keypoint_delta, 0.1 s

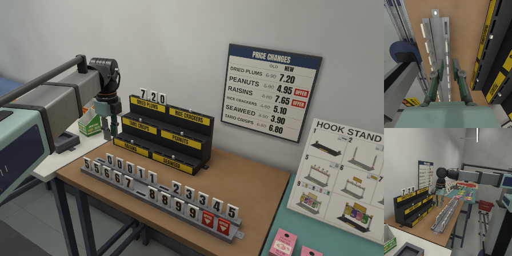R -258 462 809, 0 100 0, 50 0 87, 20. Base. Camera 612, 2 46 89, 100 -5 0

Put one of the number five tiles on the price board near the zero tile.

R468547460499500500499500500 B500500500
